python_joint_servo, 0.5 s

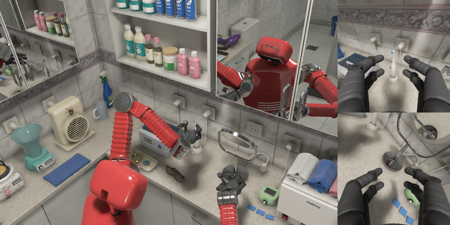R joints 92 11 -73 94 71 -49 68, 562 214 136, 30 80 -53, 86 2 51, 48, tips 18 -32 147, 18 32 147, -18 32 147, -18 -32 147. L joints 1 135 19 137 -114 106 34, 423 490 264, 34 90 -29, 94 -35 0, 44, tips 18 30 147, 18 -30 147, -18 -30 146, -18 30 146. Torso joints 305. Camera 252 -789 1281, 4 82 -58, 99 -11 -8
right.servo_j([1.600, 0.189, -1.279, 1.636, 1.233, -0.851, 1.186])
right.gripper.move(0.048)
right.move_thumb(0.018, -0.032, 0.147)
right.move_index(0.018, 0.032, 0.147)
right.move_middle(-0.018, 0.032, 0.147)
right.move_ring(-0.018, -0.032, 0.147)
left.servo_j([0.013, 2.353, 0.324, 2.384, -1.995, 1.849, 0.599])
left.gripper.move(0.044)
left.move_thumb(0.018, 0.030, 0.147)
left.move_index(0.018, -0.030, 0.147)
left.move_middle(-0.018, -0.030, 0.146)
left.move_ring(-0.018, 0.030, 0.146)
torso.move(0.305)

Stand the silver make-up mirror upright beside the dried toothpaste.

right.servo_j([1.383, 0.086, -1.210, 1.534, 1.003, -0.616, 1.429])
